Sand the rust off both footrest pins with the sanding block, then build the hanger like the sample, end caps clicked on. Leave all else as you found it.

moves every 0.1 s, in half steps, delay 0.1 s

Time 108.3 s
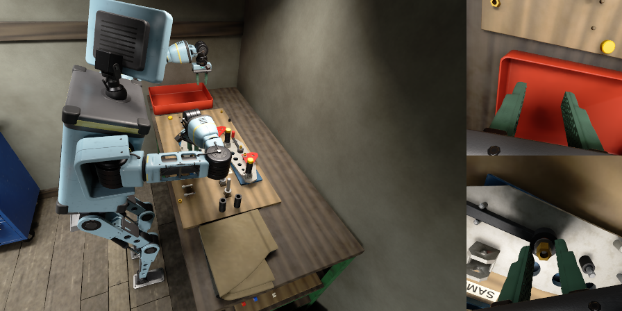C542 R469709479500600500409500542025e499653408 L465681616499600501405499468041e395639585

R500500500500484500500
hold
hold
R500500500500500500500
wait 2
R500500500500536500500
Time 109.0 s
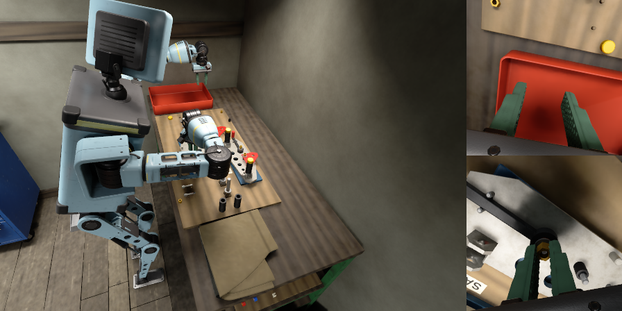C542 R469709479500600500405500531013e499652408 L465681616499600501405499468041e395639585

R500500500500574500500
R500500500500594500500
R500500500500600500500
R500502500500604500500
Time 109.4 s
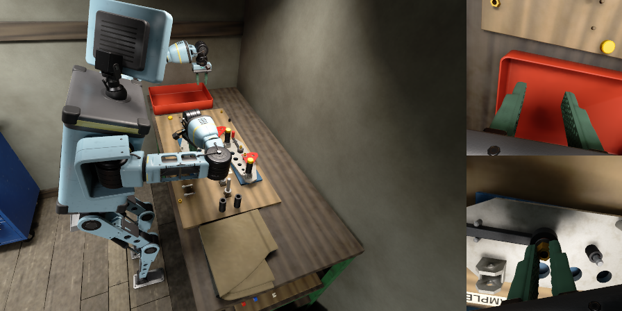C542 R469709479500600500436500577013e499653408 L465681616499600501405499468041e395639585

R500502500500604500500e501502502
R500502500500604500500
R500502500500604500500
R500502500500604500500
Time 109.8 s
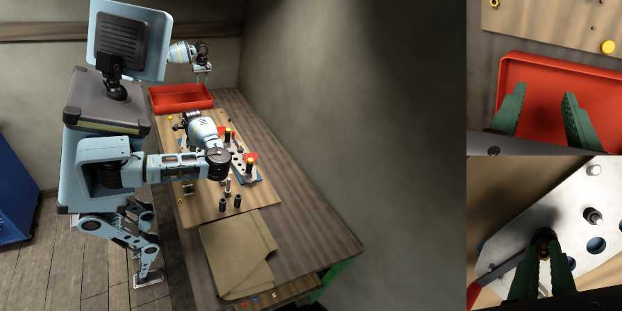C542 R469709479501600500510500599013e499654409 L465681616499600501405499468041e395639585

R500502500500604500500
R500502500500604500500
R500502500501604502500
R500502500501606502500
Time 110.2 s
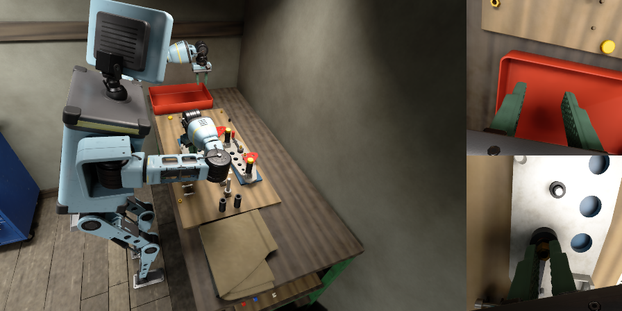C542 R469709479501600500578500563013e499657409 L465680616499600501405500468041e395639585

R500502500500604500500
R501502502500604500500
R501500502500604500500
R501500502500604500500
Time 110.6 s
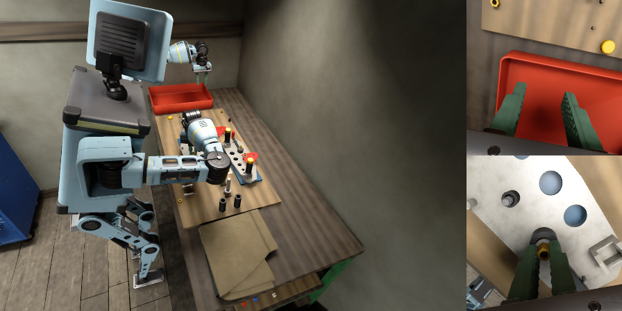C542 R469709479501600500599499488013e498659408 L465680616499600501405499468041e395639585

R501500502501604502500
R501500502501604502500e499506498
R501500502500604500500
R501500502500606500500
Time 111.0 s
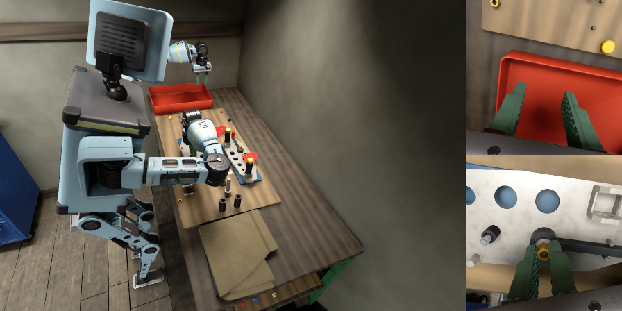C542 R469709479500600500561500421013e498662408 L465680616499600501405500468041e395639585

R501500502500600500500
R501500502500572500500
R500500500501542502500
R498500501501520502500
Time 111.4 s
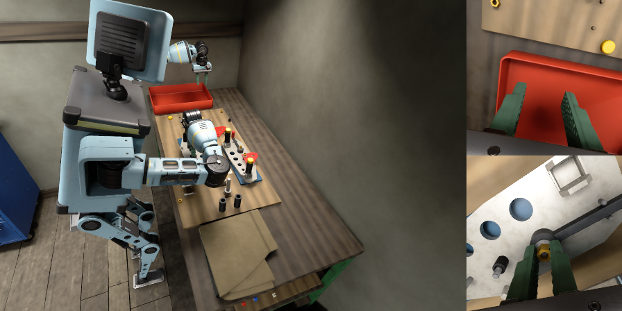C542 R469709479501600499504499400014e497664409 L465681616499600501405499468041e395639585

hold
R498500501500502500500
hold
R500500500500500500511
hold
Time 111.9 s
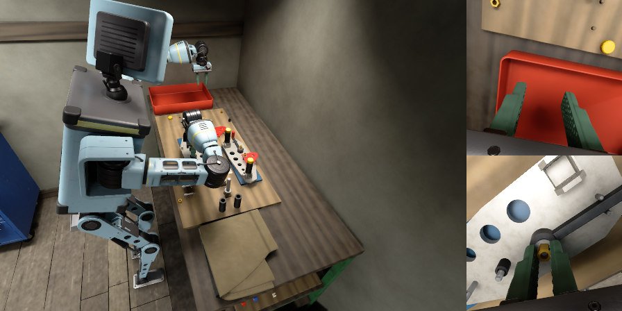C542 R469709479500600500499500400014e497665409 L465681616499600501405499468041e395639585

hold
R500500500
hold
hold
R502472496500496500527e506474498
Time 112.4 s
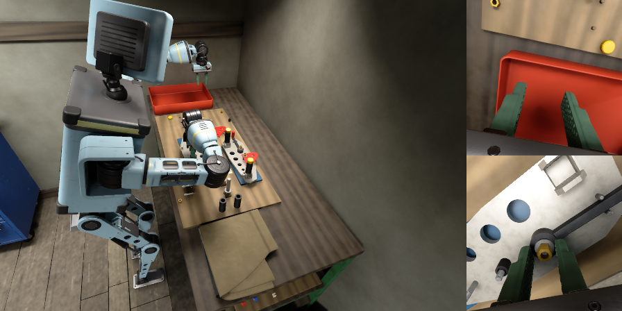C542 R469709479500600500499500400025e497665409 L465681616499600501405499468041e395639585

R509446488500488500500e513442487
R530440464500462500500e518440458
R548448438500434500500
R562462423500422500500
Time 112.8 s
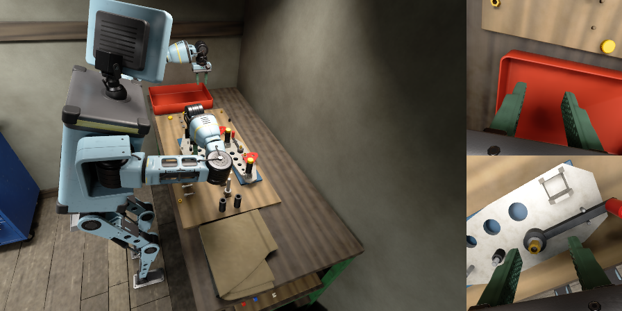C542 R472699476500600500513500401052e500655404 L465680616499600501405500468041e395639585

R567474416500420500500
R567482416500422500500
R568484415500420500500
R568484415500420500500
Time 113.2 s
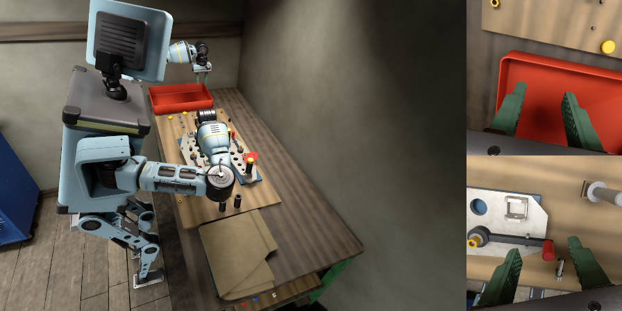C542 R488692455500600501572501431052e502652383 L465681616499600501405499468041e395639585

R568484415499420498500
R568484418499420498500
R570484417499420498500
R567484416500422500500
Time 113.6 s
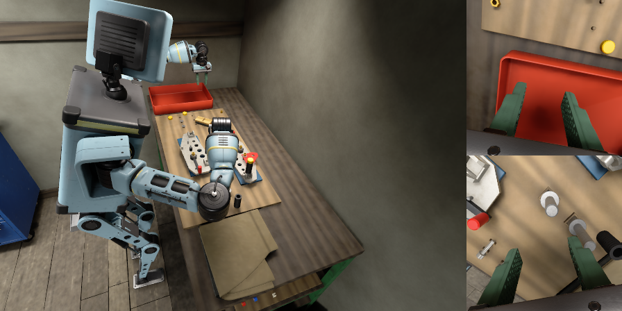C542 R503689436500600500599500485052e499650363 L465681616499600501405499468041e395639585

R565484417500422500500
R565484420499422498500
R565484420499424498500
R565484420500424500500e476486455
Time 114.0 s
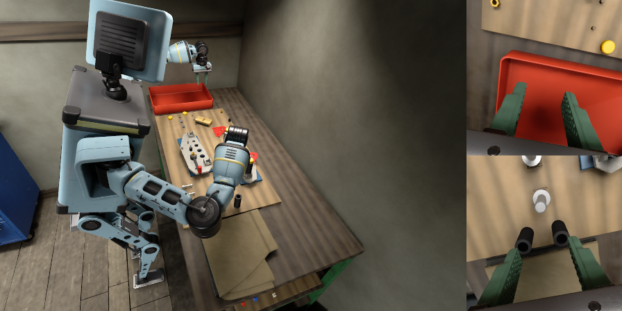C542 R518685418500600501591500542052e493649349 L465680616499600501405499468041e395639585

R565486420500424500500
R565486420499424498500
R565484420499424498500
R557486429499432498500
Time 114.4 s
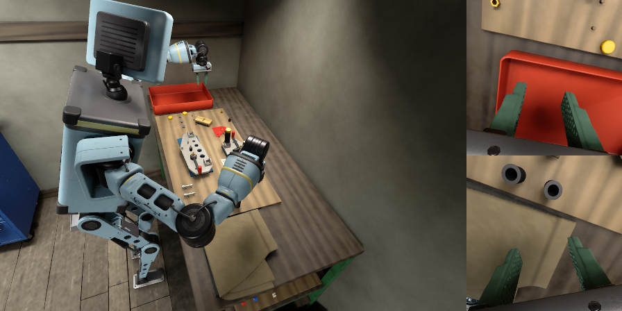C542 R532682400499600501553500585052e488647340 L465680616499600501405500468041e395639585

R546488442499444498500
R530492464500462500500
R515498483500482500500
R505500496499494498500
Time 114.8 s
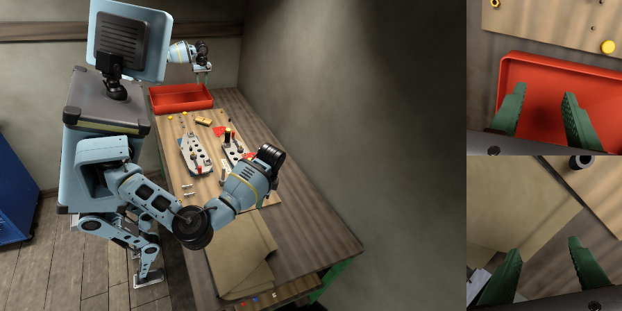C542 R541679389499600501520499598052e487646338 L465680616499600501405500468041e395639585

hold
R500500500
hold
hold
B500498495
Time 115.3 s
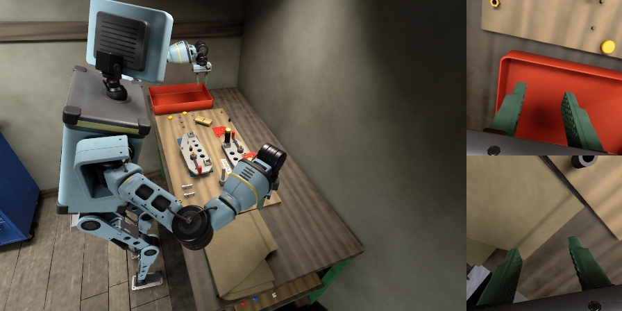C542 R541679388500600500518500598052e487646338 L465681616499600501405499468041e395639585

B499493481
B498487463
B497481449
B496478441
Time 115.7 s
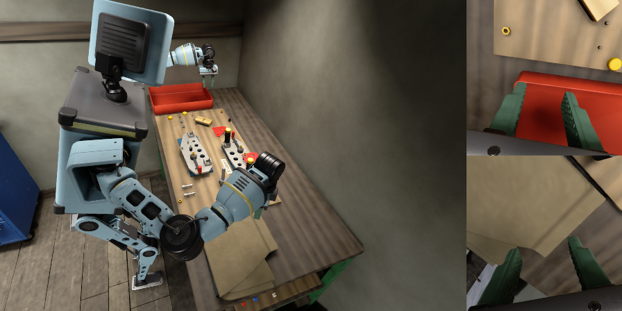C542 R537679373500600500526500597052e481646330 L479681605499600501403499475041e404639581

B496478440
B496480446
B497485457
B498491474
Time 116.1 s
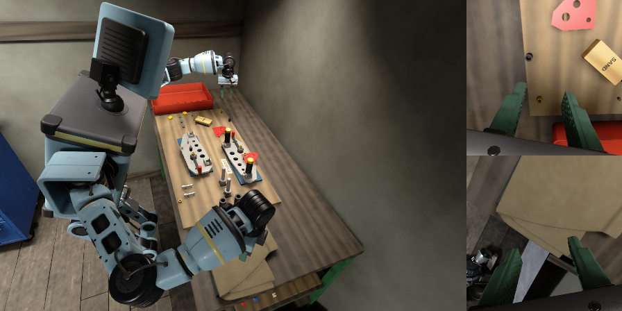C542 R525680337500600501542499591052e461646305 L507680576499600501400499492041e430639566

B500497490
hold
hold
hold
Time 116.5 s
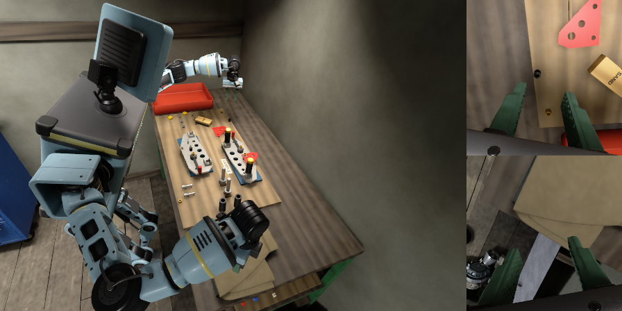C542 R522679332500600500545500589052e455646299 L512681572499600501400499495041e437639562

hold
hold
hold
hold
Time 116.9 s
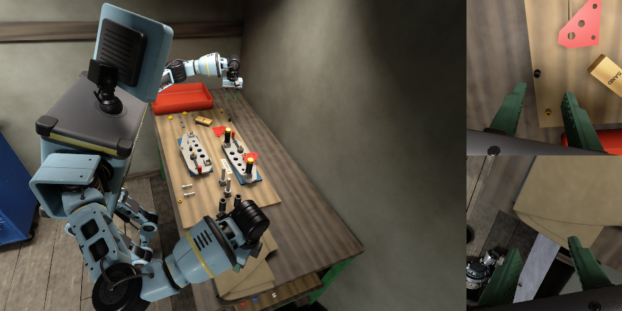C542 R522679332500600500545500589052e455646299 L512680571499600501400499495041e436639562

L500524507
L502548516
L503572523
L503586528
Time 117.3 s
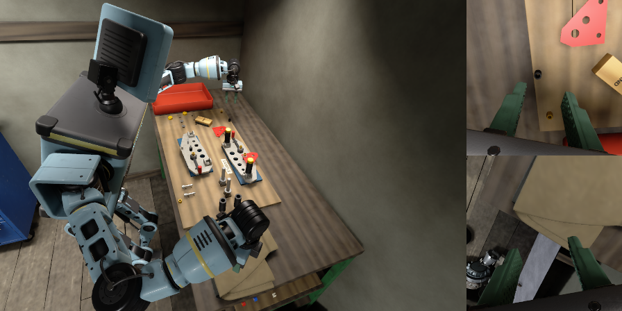C542 R522679332500600500545500589052e455646299 L512688574499600501400499495041e436641562

L503594530500502500500
L505590526
L503574518
L501552512
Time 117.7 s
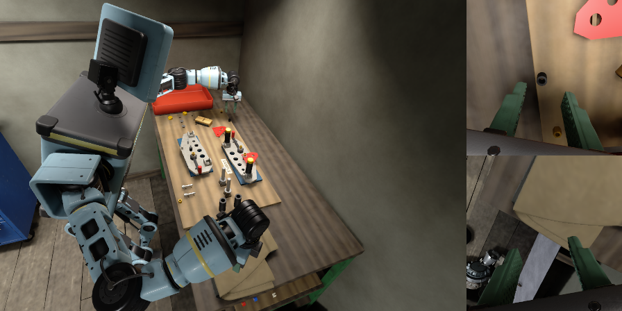C542 R522679332500600500545500589052e455646299 L513708580499600501400499497041e438649561

L499530506
L500514503
hold
hold
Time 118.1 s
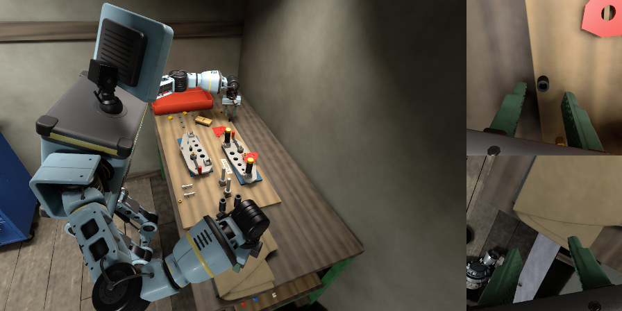C542 R522679332500600500545500589052e455646299 L513713581499600501400499497041e439652561

hold
L501508502
L501520504
L502532503
L501538502
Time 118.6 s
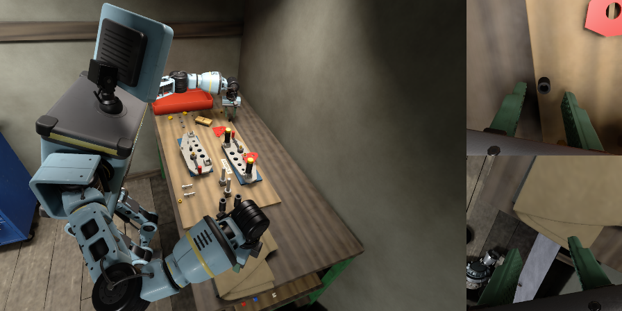C542 R522679332500600500545500589052e455646299 L513716581499600501400499497041e439653560

L500536500
L498524501
L500512500
hold
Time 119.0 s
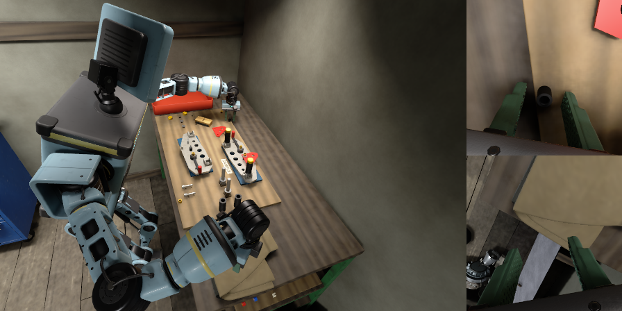C542 R522679332500600500545500589052e455646299 L513723582499600501400499497041e440656559

hold
L500500500500500500460
hold
hold
hold
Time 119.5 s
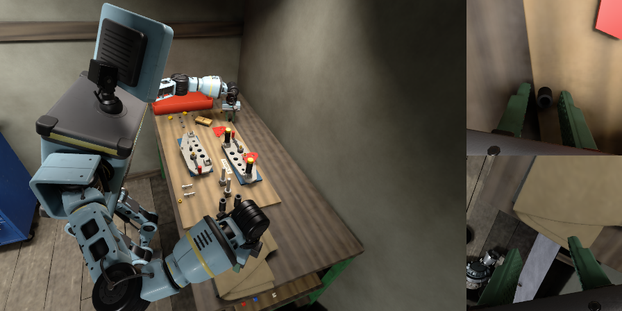C542 R522679332500600500545500589052e455646299 L513723582499600501400499497025e440656559

hold
hold
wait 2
L496476495
L490454487
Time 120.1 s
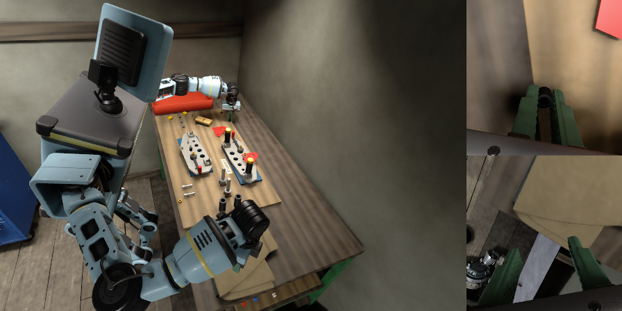C542 R522679332500600500545500589052e455646299 L513723582499600501400499497015e440656559

L472446466
L454454442
L444464430
L441478422
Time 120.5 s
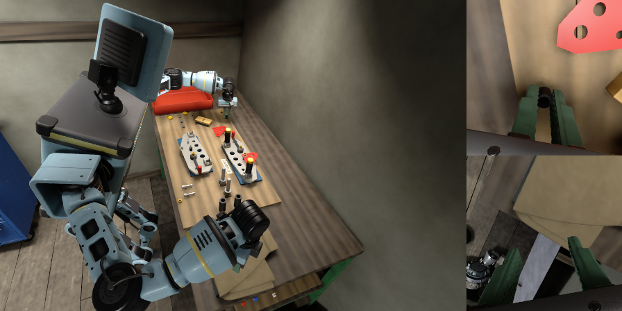C542 R522679332500600500545500589052e455646299 L506712572500600502400500497015e431651565

L439486421
L438488419
L438488419
L438490419
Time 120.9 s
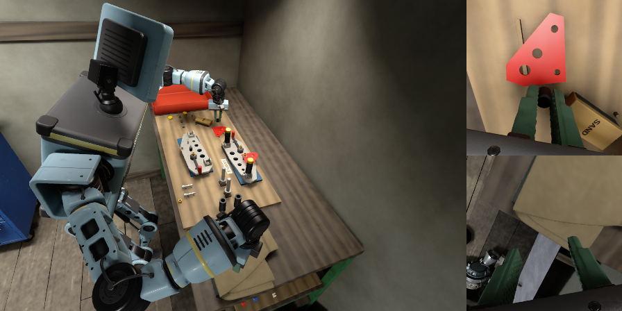C542 R522679332500600500545500589052e455646299 L493709555500600501400500497015e418650570

L439490421
L439490421
L438490419
L438490419
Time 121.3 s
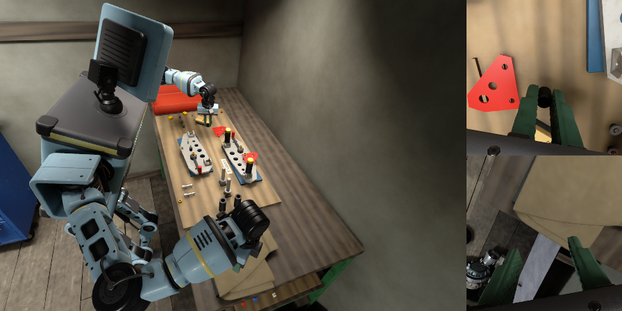C542 R522679332500600500545500589052e455646299 L479706537500600501400500497015e411649572

L438490419
L439490421
L441490422
L444494427
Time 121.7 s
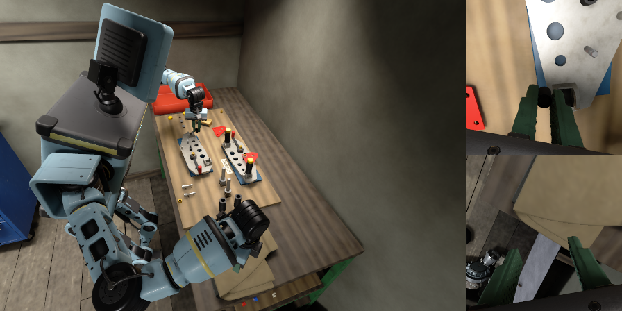C542 R522679332500600500545500589052e455646299 L467704521500600501400501497015e409648572

L458504444
L474512462
L487510480
L494506492
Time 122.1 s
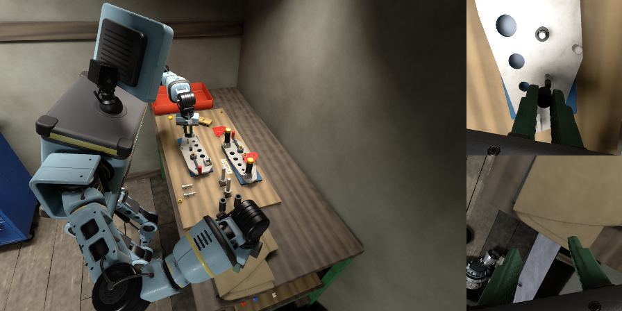C542 R522679332500600500545500589052e455646299 L458704509500600501400500497015e413650572

L498502497
hold
hold
hold
L500510500
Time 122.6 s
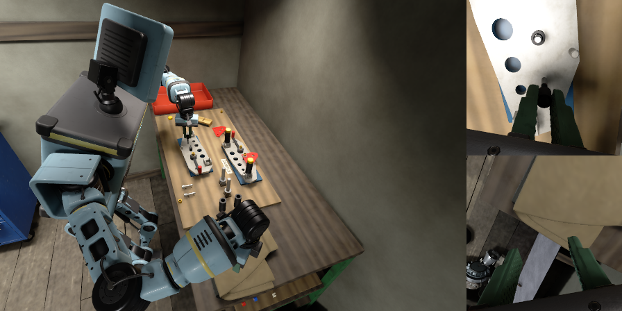C542 R522679332500600500545500589052e455646299 L457705507500600500400500497015e414650571

L500522500
L500532500
L500538500
L500534500
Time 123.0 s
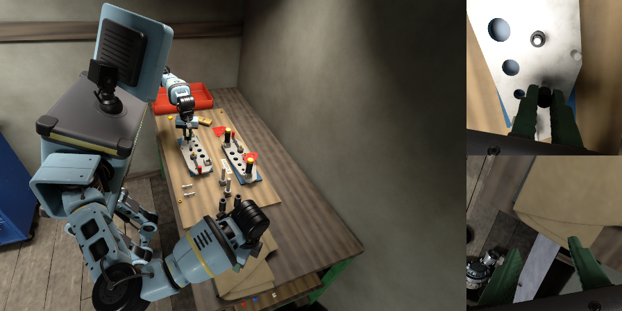C542 R522679332500600500545500589052e455646299 L457709507500600500400500497015e414651571

L500526500
L500514500
hold
hold
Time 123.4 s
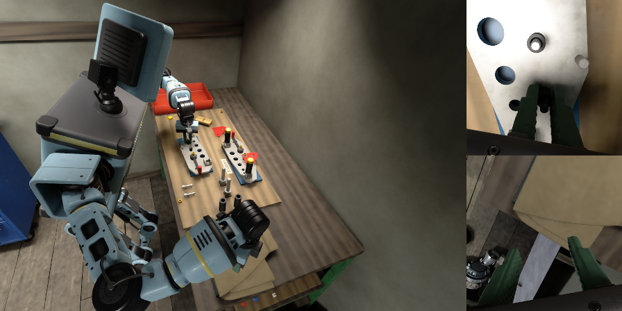C542 R522679332500600500545500589052e455646299 L457715507500600500400500497015e414653571

L498502501501500502515
hold
L501500502
hold
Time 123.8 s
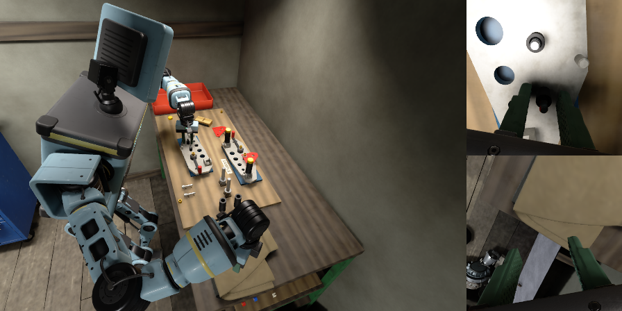C542 R522680332500600500545500589052e455646299 L457715507500600501400500497030e414653571

hold
hold
L501476502500500500540
L506452505500502500540e498480501
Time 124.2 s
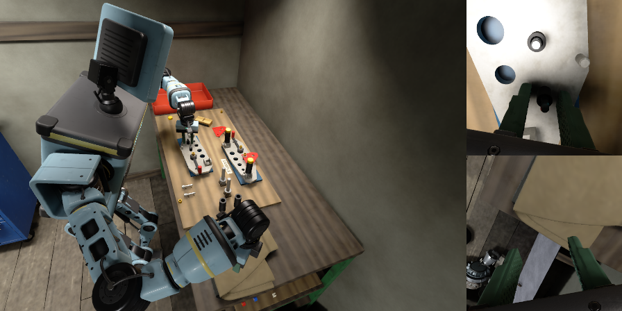C542 R522679332500600500545500589052e455646299 L457714508499600501400499497030e414653571

L521444521499520498540e493474500
L540448542500540500540
L554466557500552500540
L564486567500560500532
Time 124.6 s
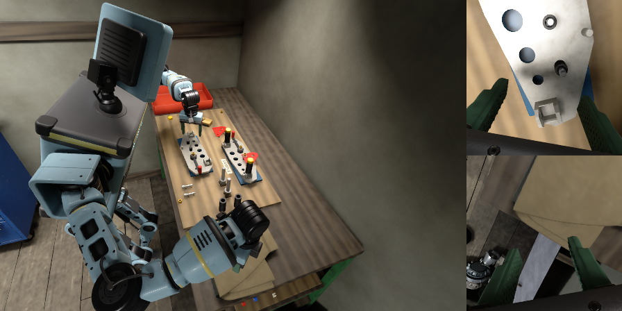C542 R522680332500600500545500589052e455646299 L463703514500600501401500517086e412649572

L567502572500562500500
L567510572502564499500
L568514569502564499500
L568518569502562499500
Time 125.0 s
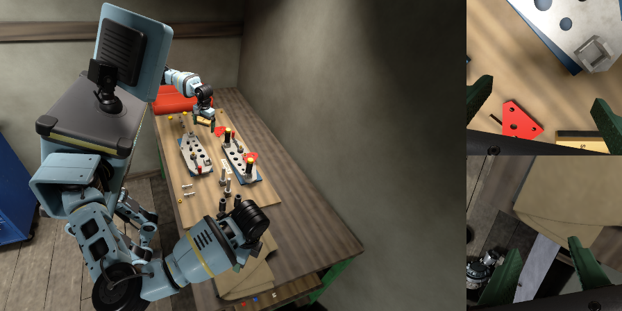C542 R522679332500600500545500589052e455646299 L476703528500600501417499555110e413649572

L566520570502562499500
L561522564502560499500
L545526546502546499500e527500492
L529528528500530500500
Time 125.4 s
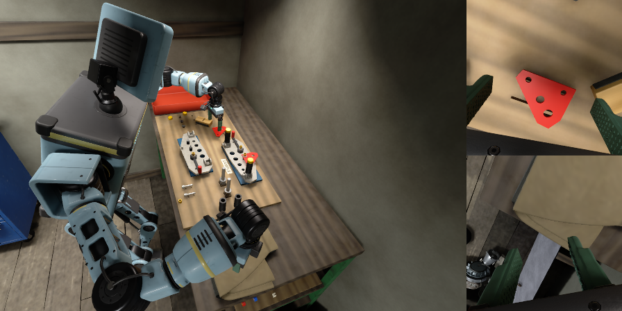C542 R522679332500600500545500589052e455646299 L492708544499600501454499589110e418651570

L514518515500518500500
L505508506502508499500
hold
hold
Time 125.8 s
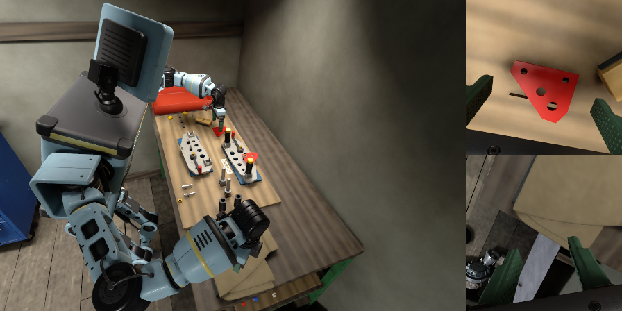C542 R522679332500600500545500589052e455646299 L494711548499600501465499594110e421651569

hold
L500508497
L499516496
L498526497
L500534500
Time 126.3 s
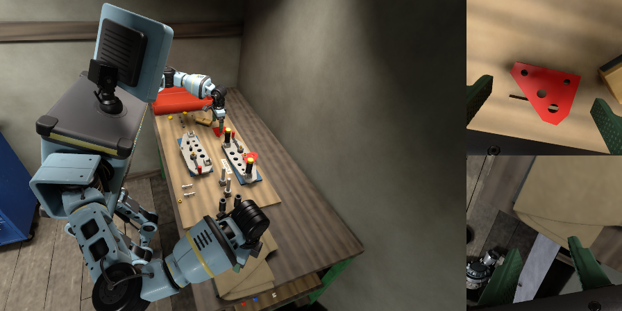C542 R522679332500600500545500589052e455646299 L494713547500600501465498594110e421651569

L501538502
L500536500
L499528498
L500518500
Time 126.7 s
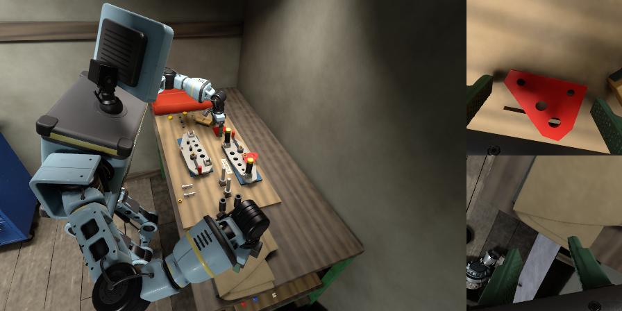C542 R522679332500600500545500589052e455646299 L494720547499600501465498594110e421653569

L500510500
hold
hold
L500500500500500500460
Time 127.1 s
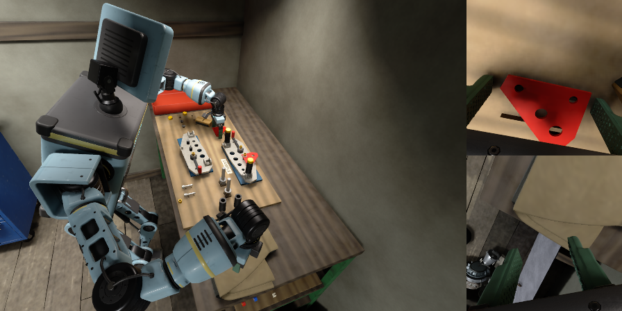C542 R522679332500600500545500589052e455646299 L494724547500600501465498594110e422654569

L500500500500500500460
L500500500500500500460
L500500500500500500490
L500500500500500500490
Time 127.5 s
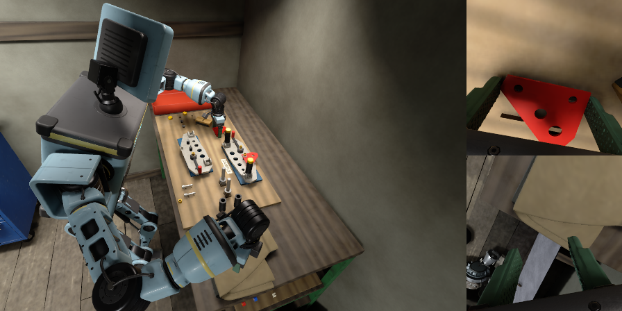C542 R522679332500600500545500589052e455646299 L494724547500600501465499594093e422654569

L500500500500500500490
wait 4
L498472497
L494446492500494500500
L484440479500462500500
L475448467498426501500
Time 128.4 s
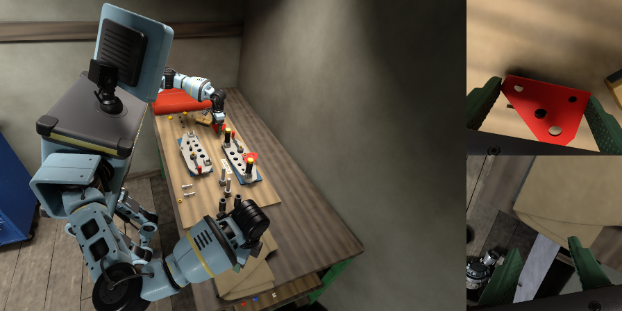C542 R522679332500600500545500589052e455646299 L493716546500600502459499591093e421653569

L468458459498410501500
L466468458500408500500
L464476457500408500500
L464480452500410500500e488492504
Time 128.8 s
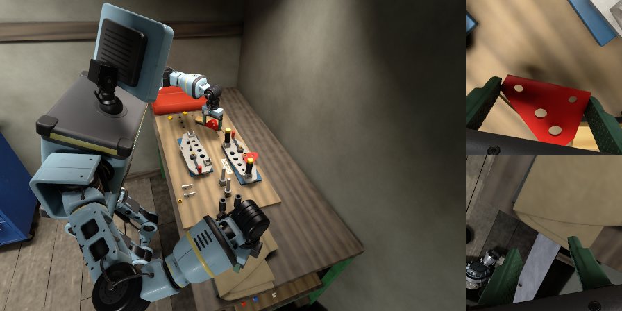C542 R522679332500600500545500589052e455646299 L486707537500600501411499546093e417651570

L462484451498408501500e494490502
L462486451498408501500e492494503
L462490451500408500500e498498501
L464490452500408500500
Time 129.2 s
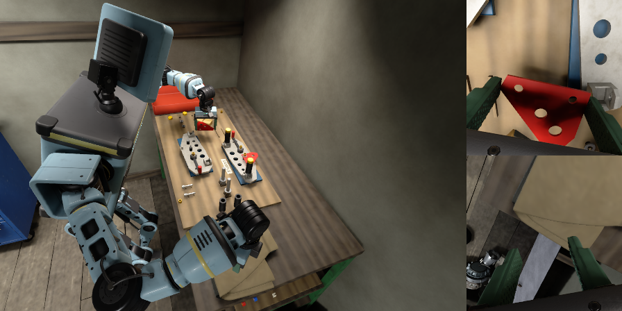C542 R522679332500600500545500589052e455646299 L478704526500600501402500478093e416649571

L462494451498410501500
L464490452500412500500
L462492454500412500500
L462494454498412501500
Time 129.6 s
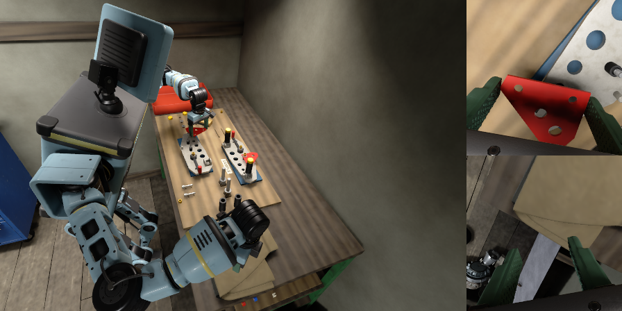C542 R522679332500600500545500589052e455646299 L470702515500600501438501421093e416649571

L464496452498412501500
L465502454500412500500e521498491
L467510457500416500500e523500490
L476522468500426500500e516508495
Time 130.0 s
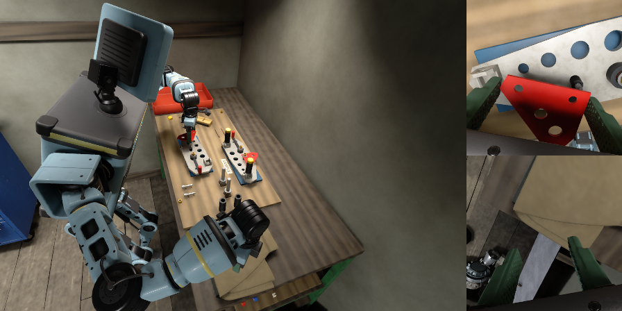C542 R522679332500600500545500589052e455646299 L462702505500600501500501400093e420650570

L484534479498440501500e512514493
L493522490500464500500
L498508497500486500500
hold
